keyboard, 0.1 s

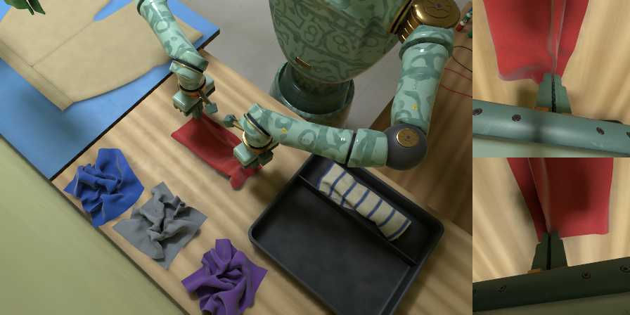R -98 900 540, 1 100 -1, -65 0 -76, 2. L 61 902 390, 1 100 0, 79 0 62, 2. Base. Camera 933, 1 91 41, 100 -1 0

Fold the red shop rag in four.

R> f3 w1 x2 L> f3 w1 x2
